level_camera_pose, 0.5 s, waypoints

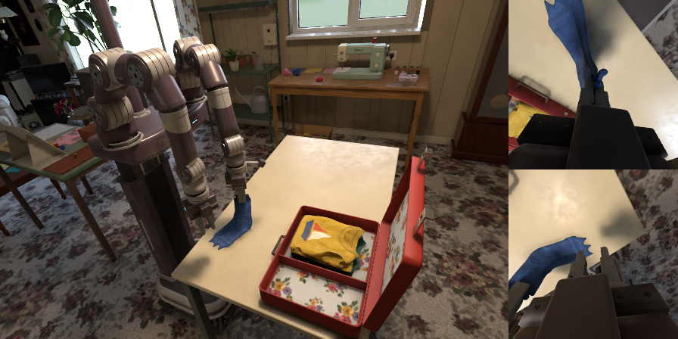R -226 628 663, 0 100 0, -81 0 -58, 26. L -118 643 816, 0 100 0, -7 0 100, 6. Base. Camera 770, -6 54 84, 99 11 0
R444657416500600500419500442026 L471661454500600500493500600006 B500500500

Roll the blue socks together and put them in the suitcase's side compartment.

L474644455500600501478499597004
